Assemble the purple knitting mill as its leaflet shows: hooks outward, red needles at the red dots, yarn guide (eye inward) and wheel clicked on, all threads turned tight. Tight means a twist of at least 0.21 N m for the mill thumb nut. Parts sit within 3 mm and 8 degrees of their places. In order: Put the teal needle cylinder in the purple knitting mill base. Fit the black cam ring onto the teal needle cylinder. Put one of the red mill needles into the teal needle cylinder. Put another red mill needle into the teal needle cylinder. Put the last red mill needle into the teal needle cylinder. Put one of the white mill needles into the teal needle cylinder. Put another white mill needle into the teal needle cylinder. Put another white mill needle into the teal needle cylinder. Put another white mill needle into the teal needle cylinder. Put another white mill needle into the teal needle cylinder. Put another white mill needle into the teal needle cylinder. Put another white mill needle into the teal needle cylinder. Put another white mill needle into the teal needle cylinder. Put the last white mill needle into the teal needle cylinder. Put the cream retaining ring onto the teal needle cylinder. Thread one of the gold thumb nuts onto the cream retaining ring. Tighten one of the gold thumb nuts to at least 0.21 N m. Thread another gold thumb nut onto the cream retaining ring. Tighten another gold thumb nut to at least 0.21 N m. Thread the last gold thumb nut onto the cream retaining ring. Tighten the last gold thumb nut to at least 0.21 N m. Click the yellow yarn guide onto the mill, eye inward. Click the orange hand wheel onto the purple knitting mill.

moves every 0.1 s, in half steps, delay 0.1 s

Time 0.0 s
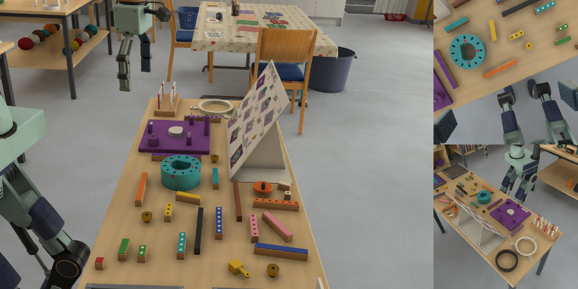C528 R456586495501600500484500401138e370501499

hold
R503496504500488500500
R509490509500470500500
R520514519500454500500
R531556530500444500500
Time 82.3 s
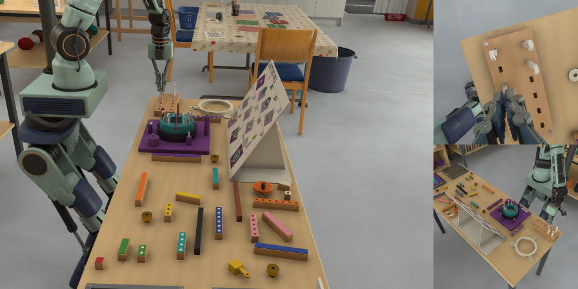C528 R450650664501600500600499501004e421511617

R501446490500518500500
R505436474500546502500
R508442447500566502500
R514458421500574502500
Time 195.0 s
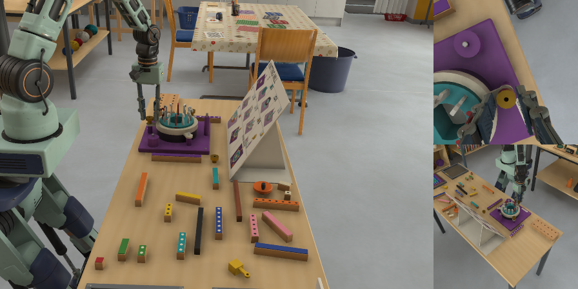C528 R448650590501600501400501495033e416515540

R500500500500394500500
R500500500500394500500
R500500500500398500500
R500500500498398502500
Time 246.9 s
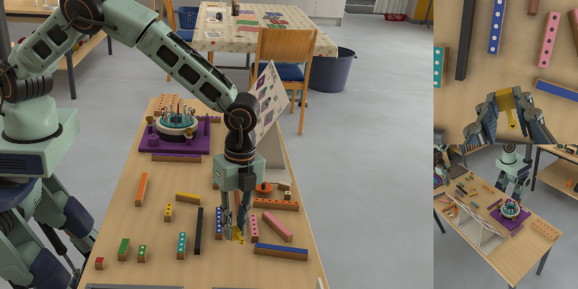C528 R518650445501600499594499535023e444534460

R487484611502540502500
R485484607500540500500
R487484609500540500500
R487484609502540500500
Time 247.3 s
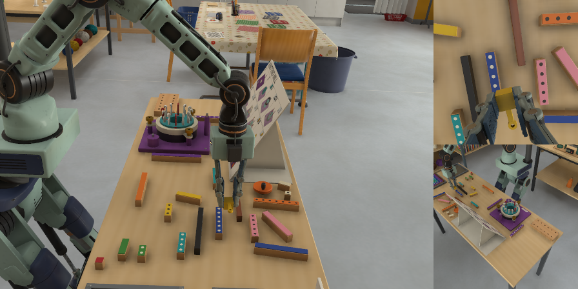C528 R514647469501600499600499505023e443525473

R487484609502540500500
R487484607500540502500
R487484611502540502500
R487486609502538500500
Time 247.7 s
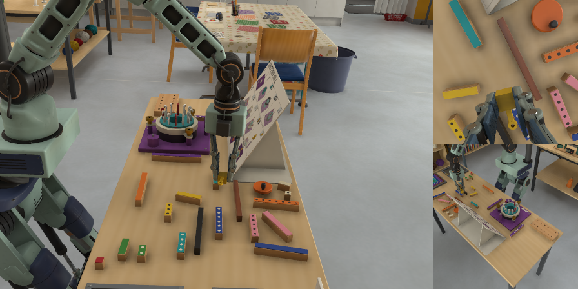C528 R511643493501600499597499475023e442520487

R487484609500540500500
R487484607500540500500
R487486611502540500500
R487484609502540500500
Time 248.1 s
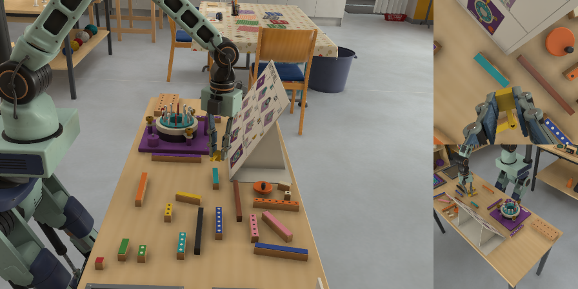C528 R508640517501600500585499448023e440518500

R489484607500540500500
R489484611500540500500
R487486611502540500500
R487486609502540500500
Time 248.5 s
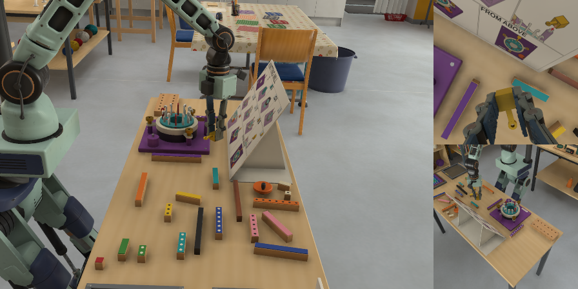C528 R506637541501600500566499425023e438518511

R487486609502540500500
R487486609500540500500
R487484609500540500500
R487486609500540500500
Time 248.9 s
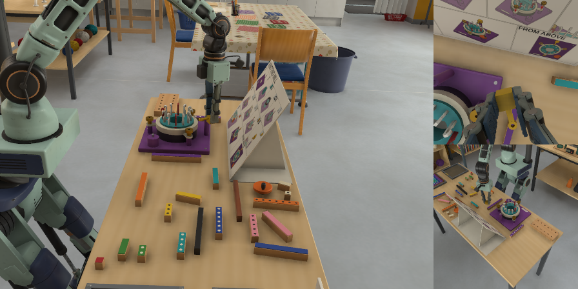C528 R502633565500600500540500408023e438521524

R487488609502540498500
R487496609502544498500
R488508597500544500500
R495530560500532500500
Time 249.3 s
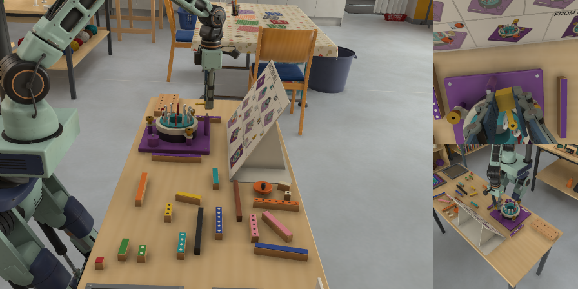C528 R499633590500600500506500400023e437527537

R500546520502520498500
R500532500
R498510498502502500500
hold
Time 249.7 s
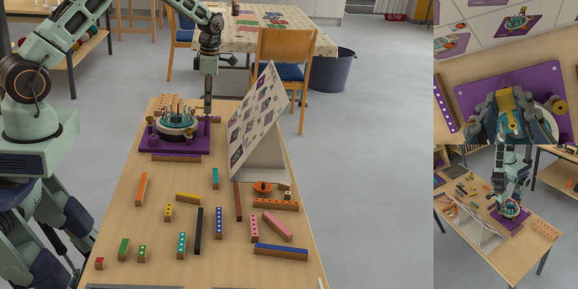C528 R499639590501600501500501400023e438529540

hold
R502504500
R502506500
R500506498
R500506498
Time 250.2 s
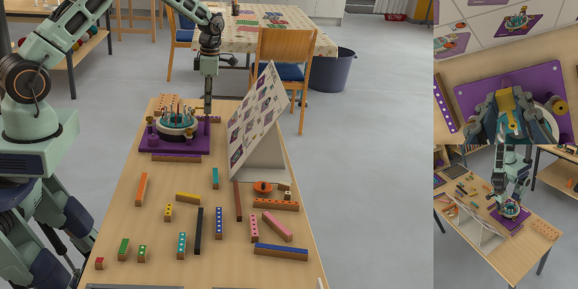C528 R499640590500600501500501400023e439530540

R500508500
R500510500
R500508500
hold
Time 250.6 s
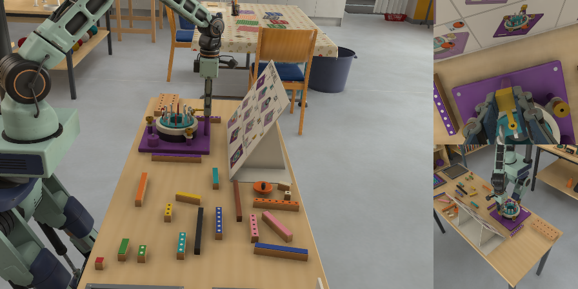C528 R499642590500600501500501400023e439530540

hold
hold
R500506500
R500512500
R500520500
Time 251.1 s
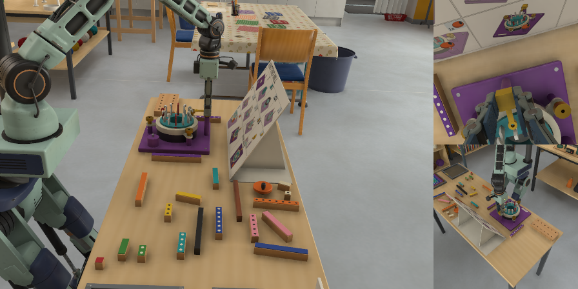C528 R499643590500600501500501400023e440531540

R500526500498500500500
R500526500
hold
R500514500
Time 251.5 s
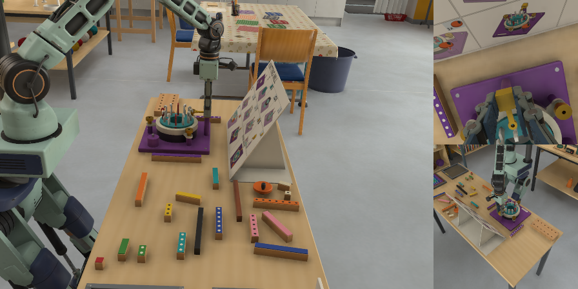C528 R499643590501600501500501400023e440531541

R500502500
R500498500
R500494500
hold
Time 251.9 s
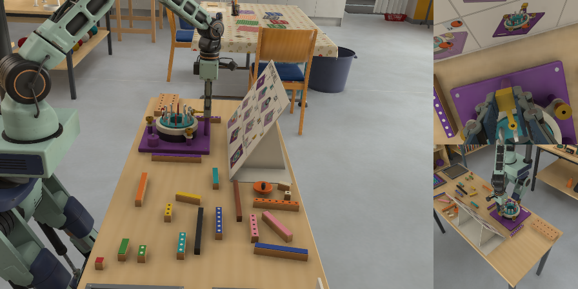C528 R499643590500600501500501400023e439531540

hold
R500494500500500500514
hold
R500498500
hold
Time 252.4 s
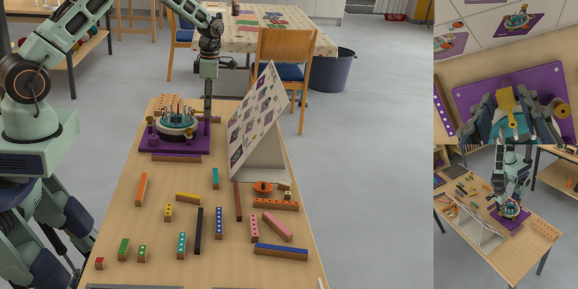C528 R499642590501600501500501400037e439530540

R500490500
R500468500
R502452486502490498535
R507448459504474497500
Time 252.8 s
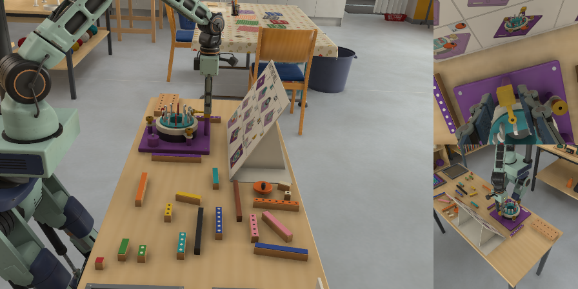C528 R499636589501600501503501400038e438528538

R515460429506464497500
R519486412506462497500
R522506402506462497500
R522510398507464495500
